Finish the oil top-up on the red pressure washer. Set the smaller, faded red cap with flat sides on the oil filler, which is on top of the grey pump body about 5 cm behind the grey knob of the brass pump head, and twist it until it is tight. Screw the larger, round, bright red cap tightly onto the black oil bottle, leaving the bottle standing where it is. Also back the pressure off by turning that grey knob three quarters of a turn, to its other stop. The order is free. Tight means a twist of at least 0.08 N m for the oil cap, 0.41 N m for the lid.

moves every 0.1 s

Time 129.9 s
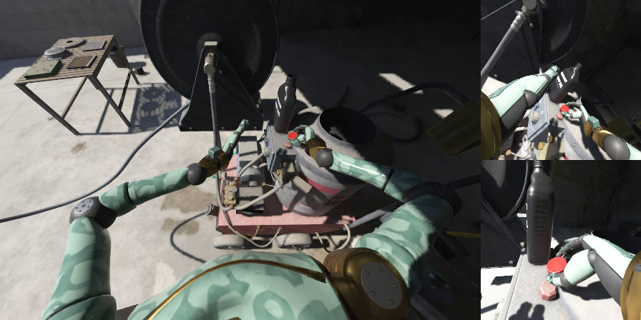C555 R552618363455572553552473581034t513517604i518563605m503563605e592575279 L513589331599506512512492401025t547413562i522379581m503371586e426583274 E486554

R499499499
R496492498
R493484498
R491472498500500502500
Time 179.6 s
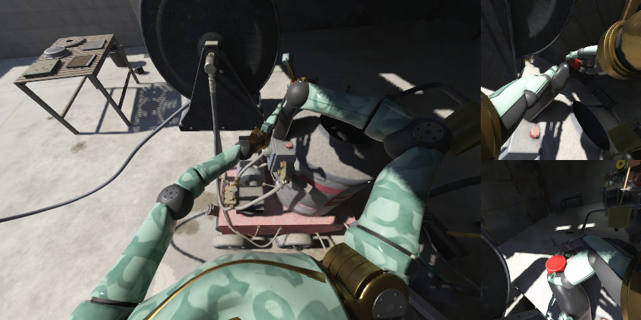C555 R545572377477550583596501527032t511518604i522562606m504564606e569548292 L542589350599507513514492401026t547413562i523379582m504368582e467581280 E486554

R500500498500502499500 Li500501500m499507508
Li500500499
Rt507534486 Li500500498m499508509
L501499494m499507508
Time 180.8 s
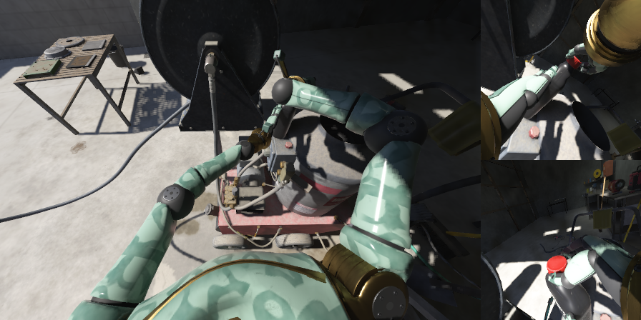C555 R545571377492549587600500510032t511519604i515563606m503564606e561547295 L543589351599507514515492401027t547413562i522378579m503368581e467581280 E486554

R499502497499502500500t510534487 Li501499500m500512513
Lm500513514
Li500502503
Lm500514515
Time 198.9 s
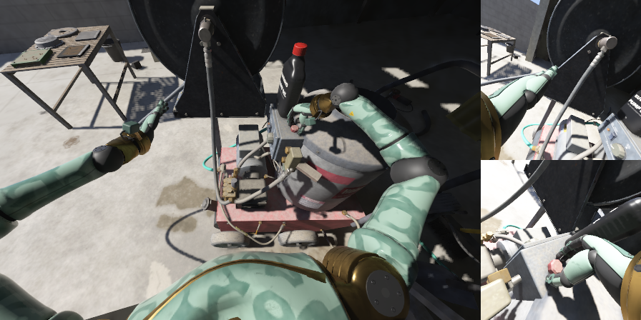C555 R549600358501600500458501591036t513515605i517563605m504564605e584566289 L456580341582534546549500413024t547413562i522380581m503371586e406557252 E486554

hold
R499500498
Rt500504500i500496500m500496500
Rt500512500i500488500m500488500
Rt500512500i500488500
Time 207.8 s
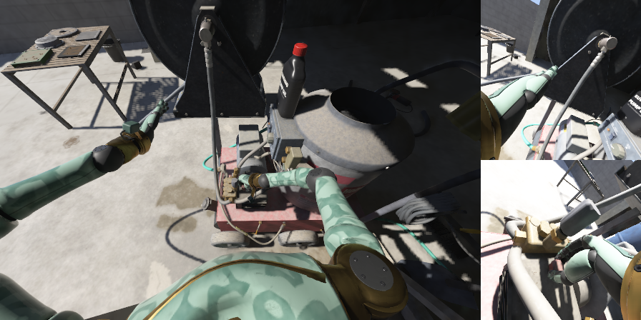C555 R504678337500600500429500571021t513522604i517555605m504556605e554595301 L456580342582534546549500413024t547413562i522380581m503371586e407557253 E486554

hold
hold
hold
hold
hold
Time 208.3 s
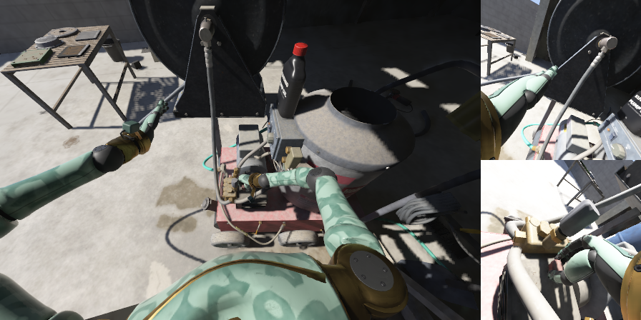C555 R505678337500600500429500571021t513522604i517555605m504556605e554595301 L456580342582534546549500413024t547413562i522380581m503371586e407557253 E486554

R501501498500508500500
R501501499500515500500
R501501499500518500500
R501500499500518500500t501510498i500495499m500496499
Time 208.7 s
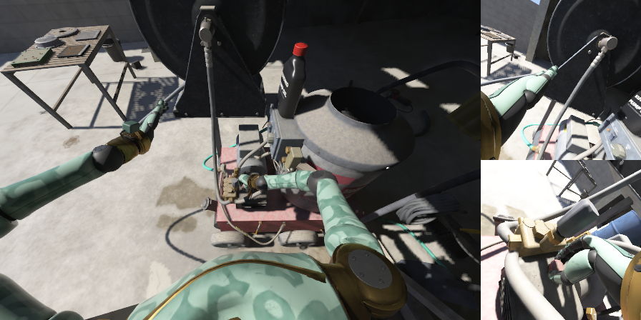C555 R504678337500600500443500582021t513522604i517555605m504556605e556598299 L456580342582534546549500413024t547413562i522380581m503371586e407557253 E486554

R501500499500512500500t500503500i500498500m500499500
R501501499500505500500t500499500i500501500m500501500
R501501499500497500500t500498500i500502500m500502500
R502501498500490500500t500501500i500499500m500499500
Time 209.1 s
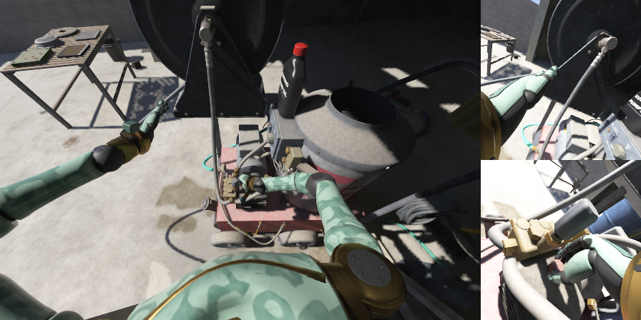C555 R505678337501600500450501587025t513520604i518557605m504558605e555599299 L456580342582534546549500413024t547413562i522380581m503371586e407557253 E486554

R502501499500487500500t500499500i499500500m500501500
R501501499500487500500t500496500i500505500m500505500
R501501498501487500500t500495500i500507500m500506500
R501500498501488501500t500505500i501500500m499496500
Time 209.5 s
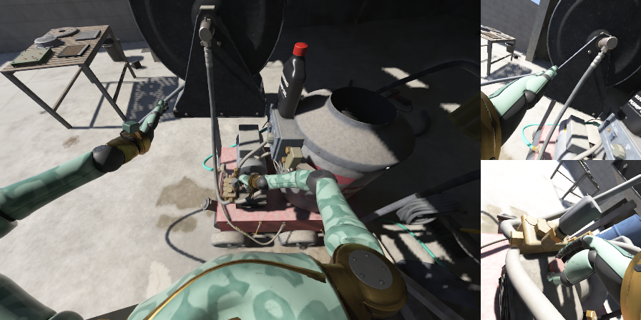C555 R505679336501600500434500575032t513517604i518561606m504562605e555596300 L456580341582534546549500413024t547413562i522380581m503371586e407557252 E486554

Rt500506500i500499500m499494500
R501500499500499500500i500499500m500495500
R501500498500503500500t499500500m500495500
R500501498500508500500t500503499i500497499m500499499
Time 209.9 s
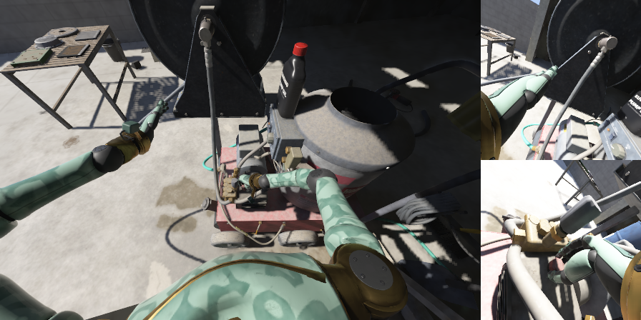C555 R505678337500600501431500573025t513521605i518560606m503557606e555596300 L456580341582534546549500413024t547413562i522380581m503371586e407557252 E486554

R500501498499524500500t500508498i500493499m500498499
R500500499500542500500t501511498i500493499m500497499e495520491
R500500500500550500500t502508498i500496499
R500500500500552500500t502509498i499495499
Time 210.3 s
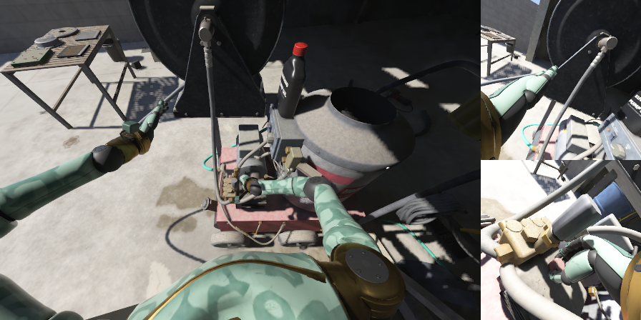C555 R505679337500600500478500597022t512522604i518557605m503557605e553603297 L456580341582534546549500413024t547413562i522380581m503371586e407557252 E486554

R500499500501552500500t502510498e465516493
R501499500501548499500t501508498
R501499499500531499500t500503500i500499500m500499500
R501499499t500499500i501501500m500501500
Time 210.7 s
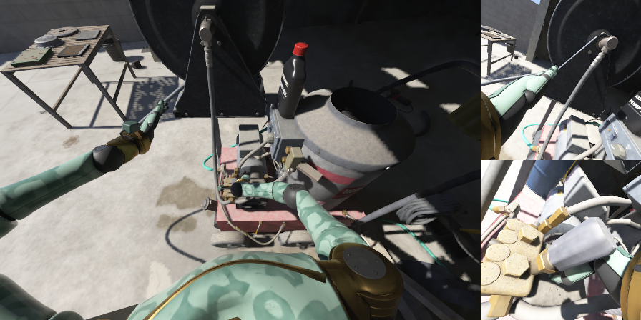C555 R505679337501600500542500591022t512522604i517558605m503557606e540607294 L456580342582534546549500413024t547413562i522380581m503371586e407557252 E486554

R501500499500499500500t500498500i501502500m500502500
R501500499500492500500t500497500i500503500m500503500
R501499499500474500500t500496500i500504500m500504500
R501499499500457501500t500496500m500504500e533492505
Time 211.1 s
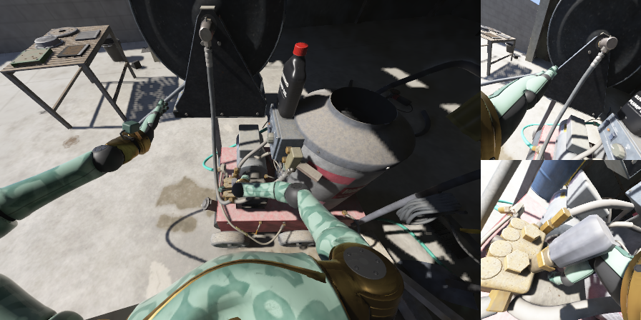C555 R505679337501600500526500597029t512519605i518561605m503560606e544606295 L456580341582534546549500413024t547413562i522380581m503371586e407557252 E486554

R502500498500449501500
R501500498500448500500
R501500498500448500500
R501500498499451500500t501506500i500495500m501495500
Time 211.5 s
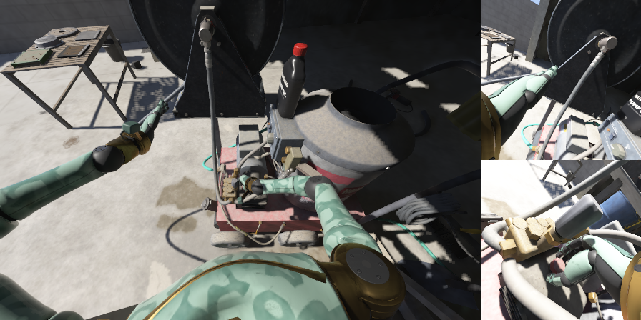C555 R505679337501600500459500591034t512517605i518563605m503563606e555600298 L456580341582534546549500413024t547413562i522380581m503371586e407557252 E486554

R501499499500470501500i500490500m501494500
R500498500500492501500t500506500i500495500m500494500
R500499498500502500500t500505500i500497500m500494500
R500500498500508500500t500503499i499496499m500499499
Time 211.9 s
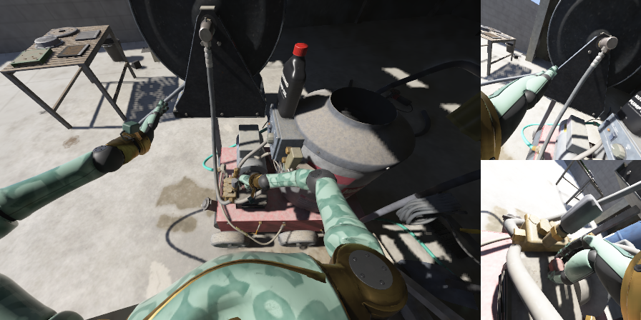C555 R505679337500600500431500572023t512521605i518557606m503557606e555597300 L456580341582534546549500413024t547413562i522380581m503371586e407557252 E486554

R500501498500525500500t501508497i499493498m500498498
R500500498500542500500t501510497i499492498m500497498e497523489
R500499499500550500500t502511498
R500499500500552500500t502511498i500491498
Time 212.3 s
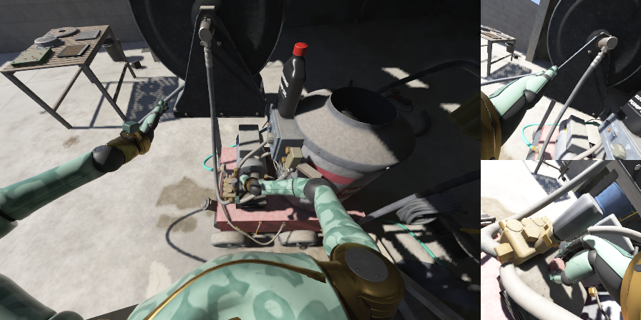C555 R505679337500600499477501597022t512522604i518556606m503557605e553604296 L456580341582534546549500413024t547413562i522380581m503371586e407557252 E486554

R500499500501552500500t502513497m500496499
R501499499501548500500t502510497i499493498m500497499
R501499499501531500500t501504499i499498499m500499499
Rt500499500i500501500m500501500
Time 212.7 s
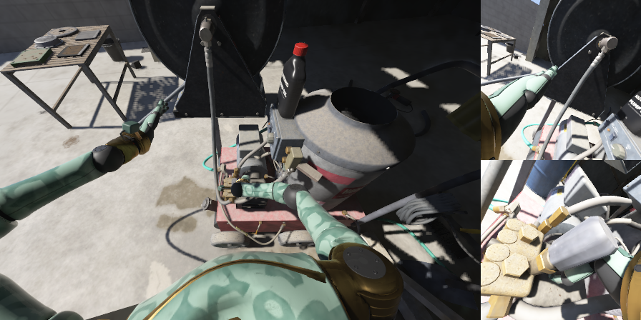C555 R505679337500600500542500591022t512522604i518556606m503556605e540608294 L456580341582534546549500413024t547413562i522380581m503371586e407557252 E486554

R501499499500500500500t500498500i500502500m500502500e499503498
R501499499500492500500t500497500i500503500m500504500e506502499
R501499499500474500500t500496500i500504500m500505500
R501499499500457500500t501496500i500505500
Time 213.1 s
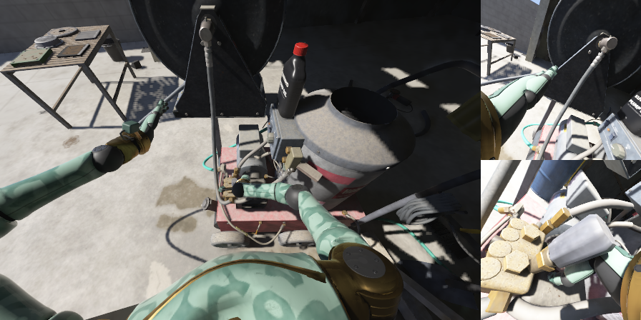C555 R505679337500600500534500594028t512519604i518559606m503559605e544608295 L456580341582534546549500413024t547413562i522380581m503371586e407557252 E486554

R501500498500449500500i500503500
R501500498499447500500e527486505
R501500497499447500500
R501500498500452501500t500505500i500494500m500496500
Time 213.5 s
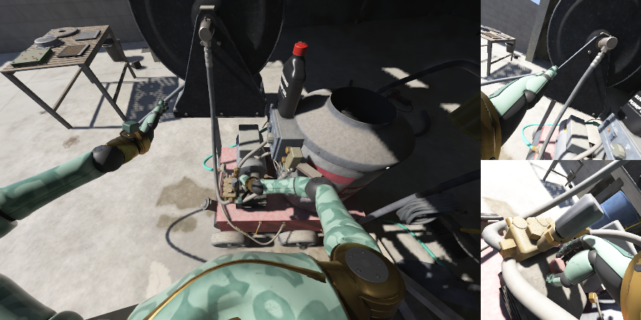C555 R505679336501600500450501587034t513516604i518563606m503562605e556601297 L456580342582534546549500413024t547413562i522380581m503371586e407557252 E486554

R501499499500471501500t500506500m500490500
Ri500494500m500495500
R500499498500502500500t500504500i500498500m500495500
R500500498500508500500t500501499i500497499m500499499
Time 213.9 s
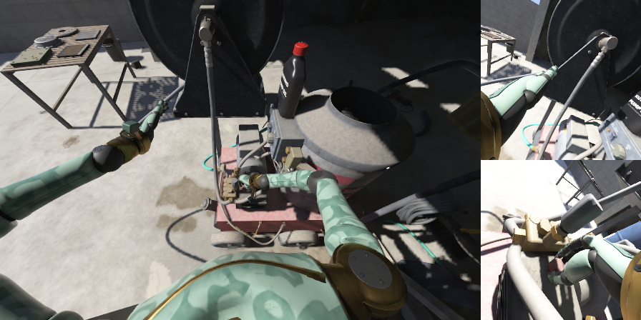C555 R505679337500600500430500572024t513520605i518558606m503556605e556597299 L456580341582534546549500413024t547413562i522380581m503371586e407557252 E486554

R500501497500524500500t501507498i499494498m500497499
R500500498500542500500t502512497i499491497m501496498
R500499499500551500500t502513497i499491497m501495498
R500499500501552500500
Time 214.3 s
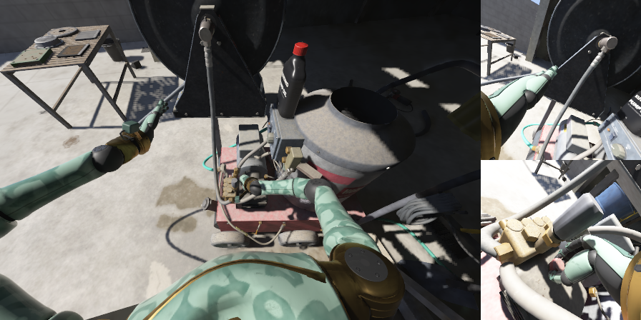C555 R505679337501600499477501597022t513522604i518556605m504556605e553604296 L456580341582534546549500413024t547413562i522380581m503371586e407557252 E486554

R500499500501552500500i500491498e464517492
R501499499501549500500t501509498i500494499m500496499
R501499498500532500500t500503500i500498500m500499500
Rt500499500i499501500m500501500
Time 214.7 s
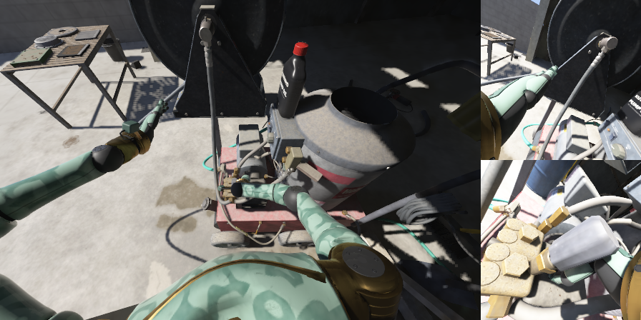C555 R505679337501600500539500592022t513522604i518556605m504556605e540609293 L456580341582534546549500413024t547413562i522380581m503371586e407557252 E486554

R501499499501500500500t500498500i499502500m500502500
R501499499501492500500t500497500i500503500m500503500
R501499499500474501500t500496500i500504500m500504500
R501500499499457500500t500497500
